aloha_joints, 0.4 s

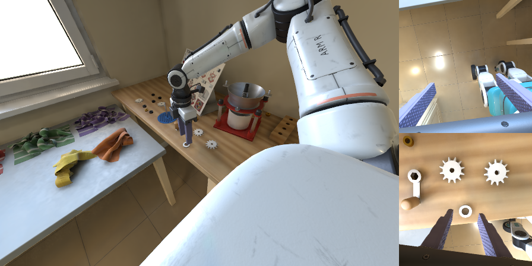R joints -47 138 27 101 119 -58 138, 462 -316 57, 0 0 -100, -97 26 0, 53. L joints 3 125 39 123 -37 98 -130, 257 270 308, 0 0 -100, 0 -100 0, 128. Torso joints 393. Base. Head -46 43. Camera 128 -59 468, 51 -52 -68, -72 -70 0
[0.048, 2.187, 0.684, 2.151, -0.654, 1.716, -2.277, 1.00, -0.822, 2.407, 0.479, 1.763, 2.074, -1.020, 2.412, 0.41, 0.393, 0.000, 0.000, 0.000, -0.798, 0.750]

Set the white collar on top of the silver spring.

[0.046, 2.188, 0.684, 2.150, -0.654, 1.715, -2.277, 1.00, -0.854, 2.411, 0.473, 1.761, 2.058, -0.985, 2.418, 0.41, 0.393, 0.000, 0.000, 0.000, -0.797, 0.750]
